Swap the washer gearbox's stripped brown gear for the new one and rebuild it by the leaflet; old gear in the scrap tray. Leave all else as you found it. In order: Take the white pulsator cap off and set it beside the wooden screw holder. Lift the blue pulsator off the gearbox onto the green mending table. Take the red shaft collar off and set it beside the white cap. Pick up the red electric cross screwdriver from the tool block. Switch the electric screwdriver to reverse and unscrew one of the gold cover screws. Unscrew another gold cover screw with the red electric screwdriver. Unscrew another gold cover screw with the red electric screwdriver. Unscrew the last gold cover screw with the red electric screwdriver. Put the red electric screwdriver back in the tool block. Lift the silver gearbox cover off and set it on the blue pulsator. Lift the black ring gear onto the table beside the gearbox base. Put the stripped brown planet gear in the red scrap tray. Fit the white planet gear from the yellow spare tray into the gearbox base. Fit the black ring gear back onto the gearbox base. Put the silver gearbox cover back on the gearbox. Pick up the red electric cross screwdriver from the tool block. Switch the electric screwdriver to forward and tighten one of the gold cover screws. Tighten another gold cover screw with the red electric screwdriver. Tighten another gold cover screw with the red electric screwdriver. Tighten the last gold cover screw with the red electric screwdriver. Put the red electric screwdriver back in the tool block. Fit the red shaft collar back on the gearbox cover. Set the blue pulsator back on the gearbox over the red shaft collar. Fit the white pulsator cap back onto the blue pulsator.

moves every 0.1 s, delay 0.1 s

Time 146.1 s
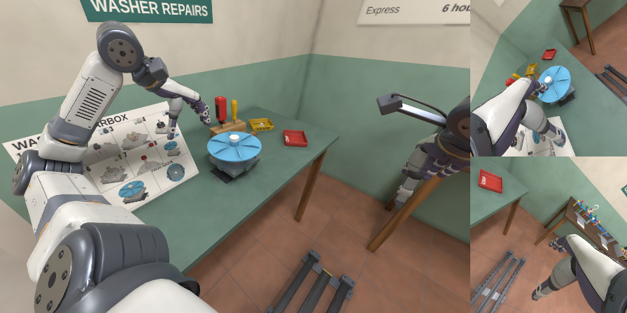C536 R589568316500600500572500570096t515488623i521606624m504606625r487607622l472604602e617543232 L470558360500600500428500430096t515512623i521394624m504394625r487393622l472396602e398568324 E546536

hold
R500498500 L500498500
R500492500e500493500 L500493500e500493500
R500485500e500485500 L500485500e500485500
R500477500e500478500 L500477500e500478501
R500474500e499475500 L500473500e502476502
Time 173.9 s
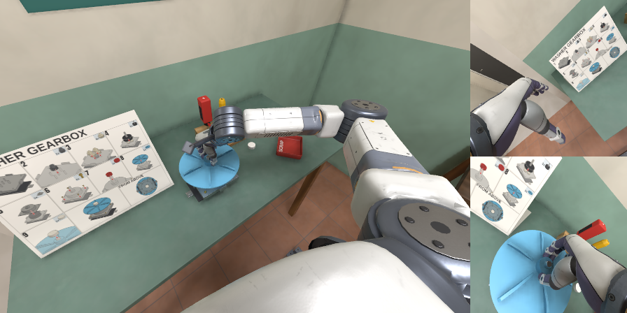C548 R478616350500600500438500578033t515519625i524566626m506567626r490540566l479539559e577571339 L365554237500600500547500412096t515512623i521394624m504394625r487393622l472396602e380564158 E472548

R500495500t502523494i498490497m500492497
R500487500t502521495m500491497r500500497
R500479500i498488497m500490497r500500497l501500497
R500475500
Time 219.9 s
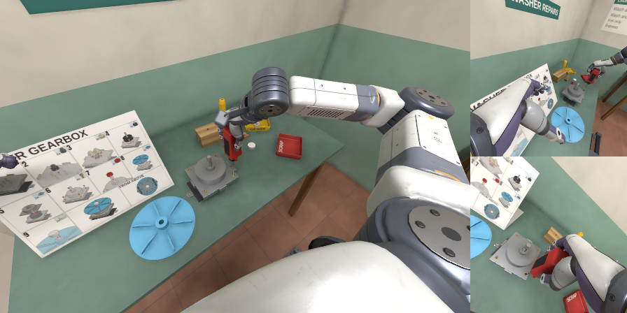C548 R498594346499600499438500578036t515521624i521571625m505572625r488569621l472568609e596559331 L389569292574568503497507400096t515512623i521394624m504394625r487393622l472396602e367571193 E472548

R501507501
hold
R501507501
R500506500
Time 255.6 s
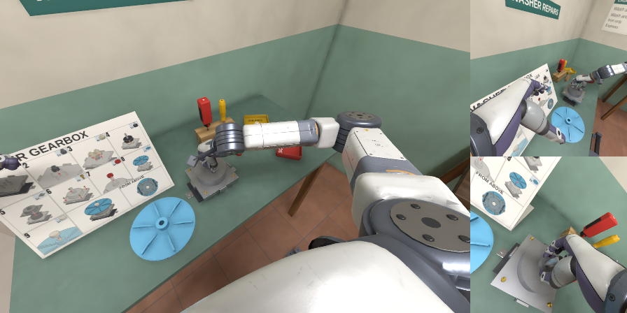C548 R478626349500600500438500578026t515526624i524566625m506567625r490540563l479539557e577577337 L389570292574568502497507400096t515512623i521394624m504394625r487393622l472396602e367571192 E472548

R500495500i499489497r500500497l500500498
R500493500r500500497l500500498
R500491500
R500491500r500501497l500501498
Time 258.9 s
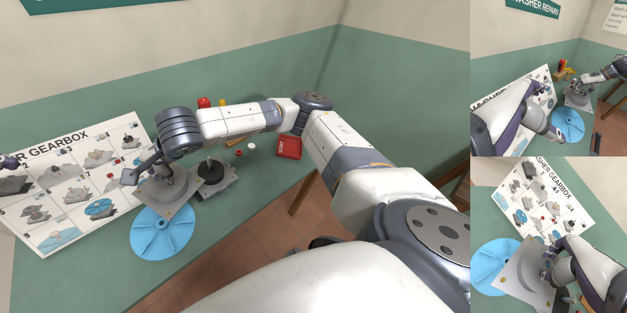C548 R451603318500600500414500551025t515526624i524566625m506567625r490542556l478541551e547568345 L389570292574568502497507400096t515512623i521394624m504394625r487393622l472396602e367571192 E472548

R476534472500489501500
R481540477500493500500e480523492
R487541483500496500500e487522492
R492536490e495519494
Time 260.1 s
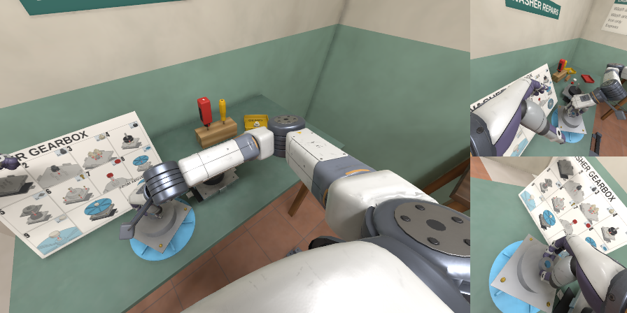C548 R441626306500600500408500538025t515526624i524566625m506567625r490542556l478541551e535582340 L389570292574568502497507400096t515512623i521394624m504394625r487393622l472396602e367571192 E472548

R500497500
hold
hold
hold
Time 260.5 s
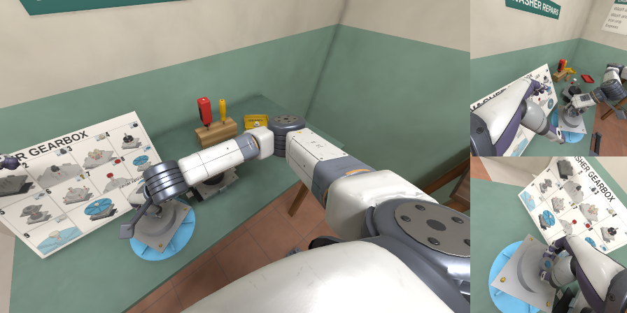C548 R441626306500600500408500538025t515526624i524566625m506567625r490542556l478541551e535582340 L389570292574568502497507400096t515512623i521394624m504394625r487393622l472396602e367571192 E472548

R500507500
R500514500
R501517500
R501513500
R501509499
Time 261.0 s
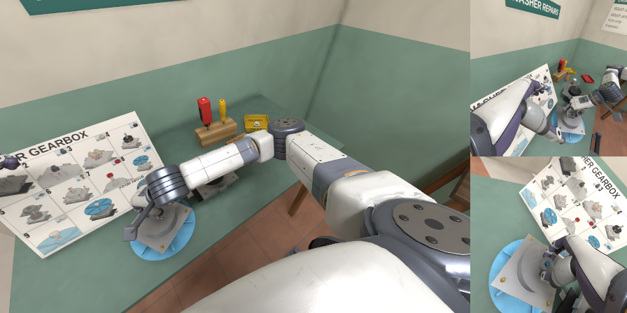C548 R441630306500600500408500538025t515526624i524566625m506567625r490542556l478541551e536584339 L389570292574568502497507400096t515512623i521394624m504394625r487393622l472396602e367571192 E472548

R500505499
R500503500
R500503500
R500503500
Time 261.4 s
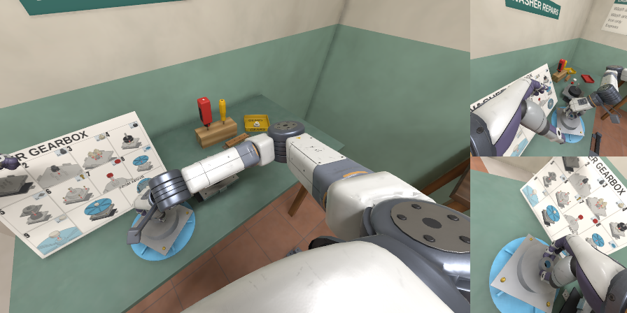C548 R441633306500600500408500538025t515526624i524566625m506567625r490542556l478541551e536586339 L389570292574568502497507400096t515512623i521394624m504394625r487393622l472396602e367571192 E472548

R500503500
hold
hold
R500501500t500516495i498491497m500491497r500501500
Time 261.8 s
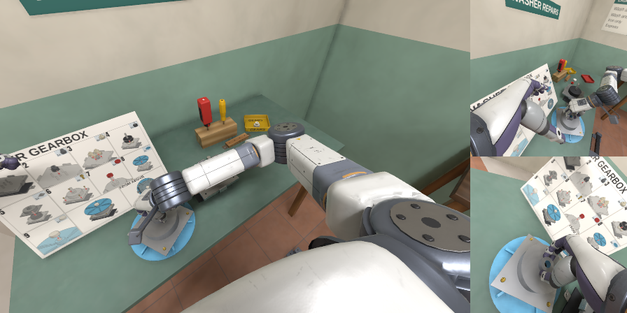C548 R441635306500600500408500538025t515526624i524566625m506567625r490542556l478541551e536587338 L389570292574568502497507400096t515512623i521394624m504394625r487393622l472396602e367571192 E472548

R500501500500501500500t500505499i499497499m500497499
Rt500499500i500501500m500501500r500499500
R500500500500499500500t500497500i501504500m500503500r500499500
R500497500t501496500i500505500m500505500
R501491501t500490500i500511500m500511500r500500503l500500503
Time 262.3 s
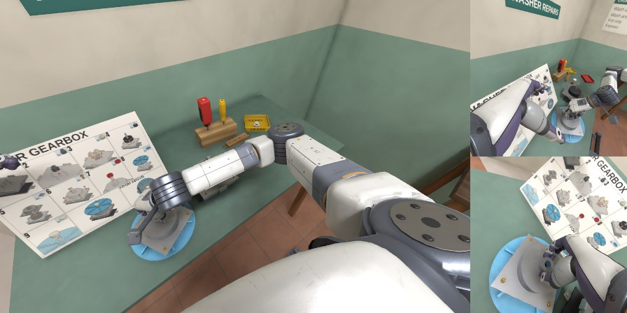C548 R441635306500600500408500539029t515524624i524568625m506568625r490542556l478541551e536587338 L389570292574568502497507400096t515512623i521394624m504394625r487393622l472396602e367571192 E472548

R504478504t500492500i500508500m500509500r500499504l500499503e502485506
R509467509500501500500t500501500i500499500m500499500r500499509l501498508e508478509
R518465520500506500500t500511499i499494500m500493499e518476510
R527470531500512500500t500507500i500496500m500496500
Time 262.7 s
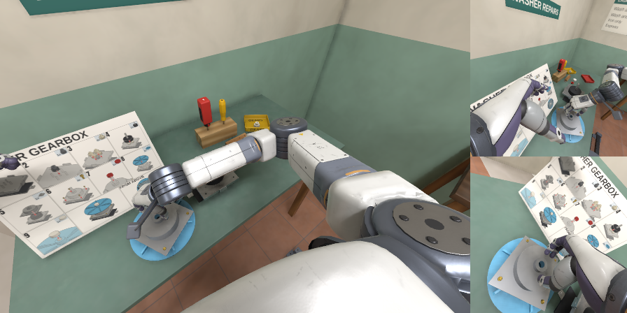C548 R442627307500600500408500538045t515516624i524576625m506577625r490540561l478540555e538582340 L389570292574568502497507400096t515512623i521394624m504394625r487393622l472396602e367571192 E472548

R532474537500515500500t500504500i500496500m500496500
R534475540500515500500t500506499m500497499r500500499
R535476540500514499500t500501500m500497500r500500501
R535476541500514499500t500507499i500497499m500497499r500500499l500500499
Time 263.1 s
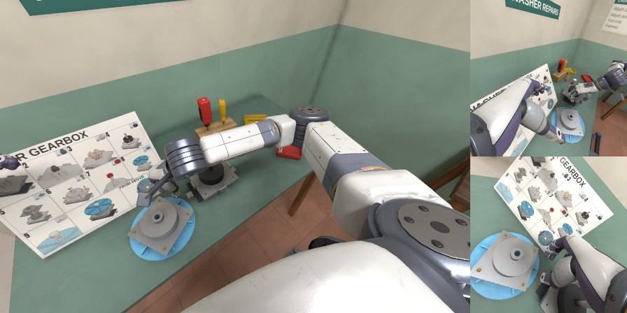C548 R453616320499600500415499553030t515525624i524570625m506570625r490540566l479539559e550576343 L389570292574568503497507400096t515512623i521394624m504394625r487393622l472396602e367571192 E472548

R534478539500513500500t500497501i500501500m500501501r500500501l500500501e539481499
R534481540500513500500t500505499i500497499m500498499r500500499l500500499e539482497
R535488540500513500500t500496501i500501501m500501501r500500501l500500501
R535496540500514499500
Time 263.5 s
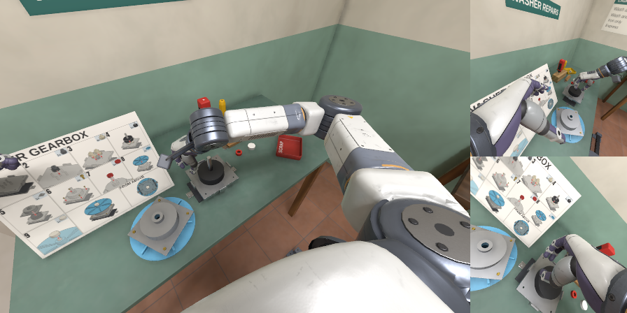C548 R467608336499600500426500568026t515528624i524568625m506569625r490540566l479539559e566569343 L389570292574568503497507400096t515512623i521394624m504394625r487393622l472396602e367571192 E472548

R527507531500511499500m500501501
R517514520500507500500
R507512509
hold
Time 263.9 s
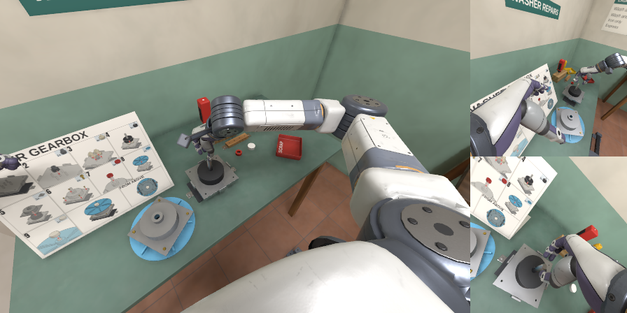C548 R478609348500600500437500578029t515525625i524569626m506569625r490540566l478539560e576569340 L389570292574568503497507400096t515512623i521394624m504394625r487393622l472396602e367571192 E472548

hold
hold
hold
R500509500
R500518500
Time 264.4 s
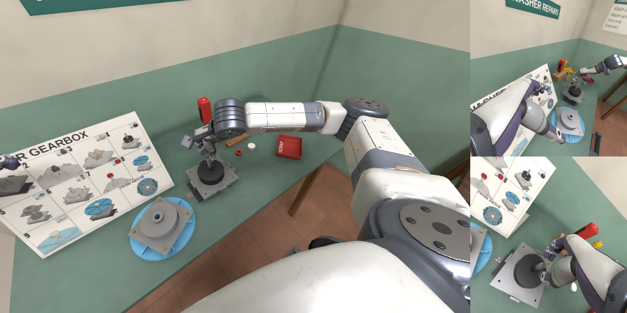C548 R478610349500600500438500578029t515525625i524569626m506569625r490540566l478539560e577569339 L389570292574568502497507400096t515512623i521394624m504394625r487393622l472396602e367571192 E472548

R500525500
R500526501t500506500i500494500m500495500
R500525501
R500522500t500506500i500494500m500495500
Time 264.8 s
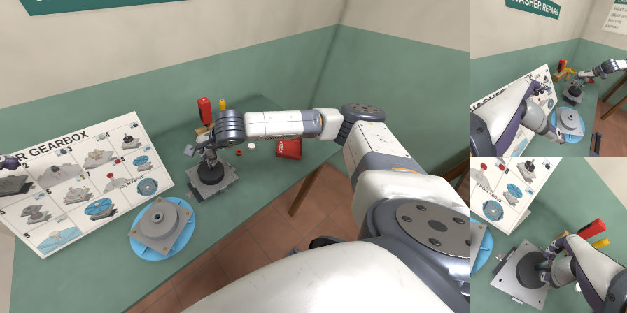C548 R478619349500600500438500578027t515526625i524568626m506568625r490540566l478539560e577573338 L389570292574568502497507400096t515512623i521394624m504394625r487393622l472396602e367571192 E472548

R500514500t500505500i500494500m500495500
Rt500505500i500494500m500495500
Rt500505500i500494500m500495500
Rt500503500i500494500m500494500
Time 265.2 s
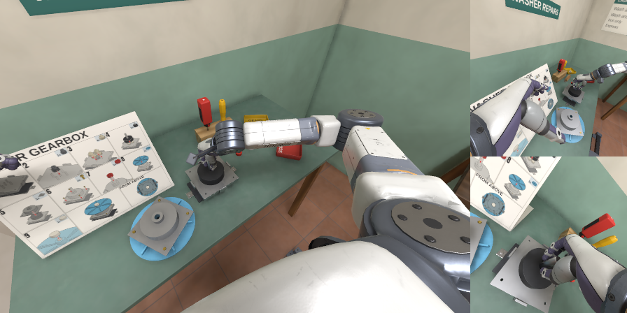C548 R478625349500600500438500578013t515533625i524560626m506561626r490540566l478539560e578576338 L389570292574568502497507400096t515512623i521394624m504394625r487393622l472396602e367571192 E472548

Rt500500499i500499500m500494500
Rt500505498i499496498m500498498r500500499
Rt501512497i499495498m500498498r500500497l501500498
Rt501513496i499495498
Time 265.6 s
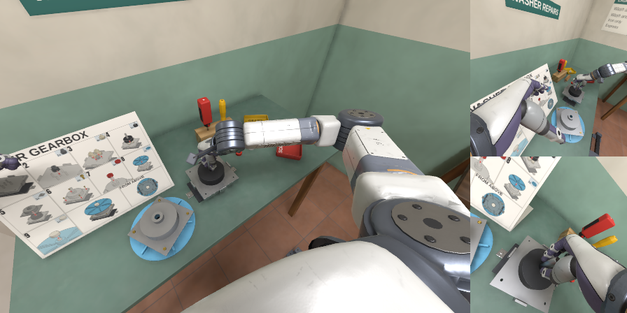C548 R478625349500600500438500578010t515532625i524557626m506557626r490540566l478539560e578576338 L389570292574568502497507400096t515512623i521394624m504394625r487393622l472396602e367571192 E472548

Rt501511497m500497499r500500497l501500497
R499496500m500495498r500500497l501500497
R499490500i498494498r500500497
R499483500t501510497r500500497l500500498
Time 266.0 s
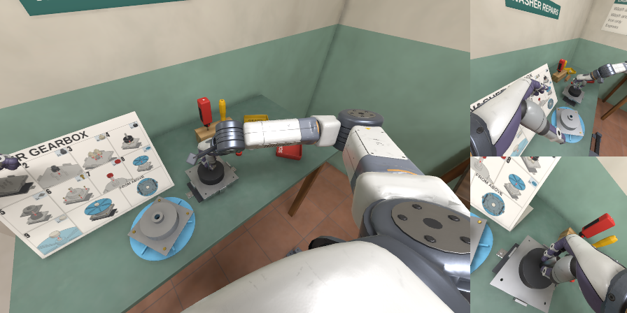C548 R478624349500600500438500578008t515535624i524557626m507559626r490540563l479539557e578576338 L389570292574568502497507400096t515512623i521394624m504394625r487393622l472396602e367571192 E472548

R500480500r500500497l500500498e499488503
R504476501t501511497l500500498
R510470504500501500500m499494497r500501497l500501498
R521474508500504500500t501513496i499493497l500501498
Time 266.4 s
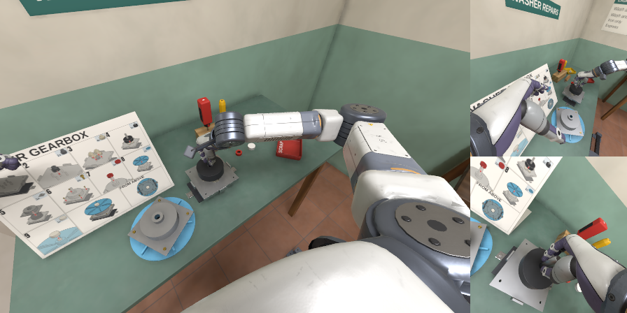C548 R479617350500600500438500578008t515535624i524557626m507559626r490540559l479539554e578572338 L389570292574568502497507400096t515512623i521394624m504394625r487393622l472396602e367571192 E472548

R534486513500510500500i499492497
R544500516500514500500m500494497r500501499l500501499
R550506519500515500500i498493498l500501499
R551508519500515500500
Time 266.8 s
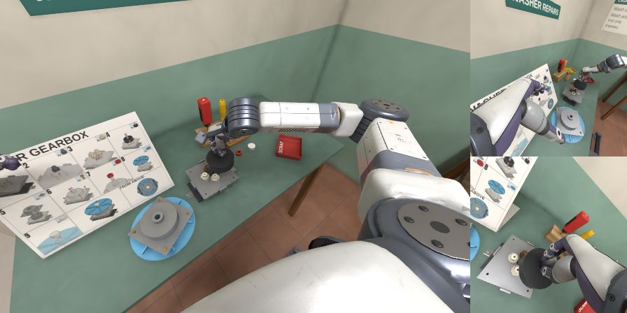C548 R490611354500600500447500585007t515535624i525556625m506559625r490541557l478540552e587568335 L389570292574568503497507400096t515512623i521394624m504394625r487393622l472396602e367571192 E472548

R551508519500516499500r499501499l500501499
R548512518500515499500e532491478
R544518517500512500500e528492478
R537528514500509500500e520496482
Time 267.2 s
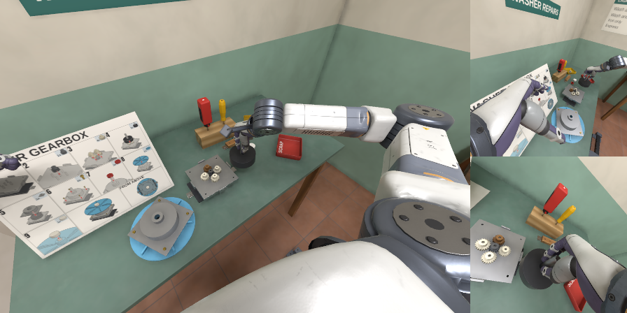C548 R509615361500600500465500594008t515535624i524557626m506559625r490542556l478542551e601566326 L389570292574568503497507400096t515512623i521394624m504394625r487393622l472396602e367571192 E472548

R526538510500507500500
R514541506
R506535502
R501524500
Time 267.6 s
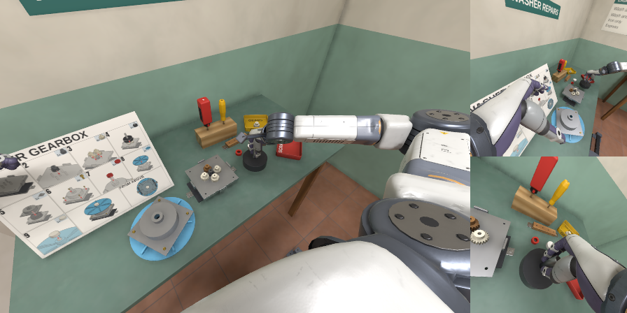C548 R521628366500600500475500597008t515535624i524557626m506559625r490542556l478542551e607566321 L389570292574568502497507400096t515512623i521394624m504394625r487393622l472396602e366571192 E472548

R500515500
R499509500
R500507499
R500505500
